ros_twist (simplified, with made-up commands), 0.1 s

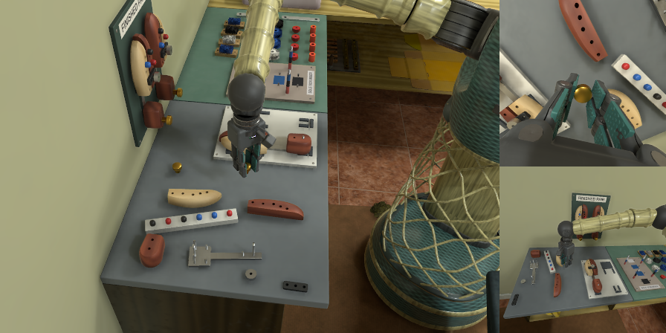R 726 -452 114, 0 0 -100, 96 -27 0, 25. Base. Camera 1351 99 953, -53 -46 -71, -66 75 2

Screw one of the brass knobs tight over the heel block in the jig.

twist: {linear: {x: -0.135, y: 0.015, z: 0.059}, angular: {x: 0.00, y: -0.03, z: 1.26}}
gripper: {position: 0.000}
cmd_vel: {linear: {x: 0.000, y: 0.000}, angular: {z: 0.00}}
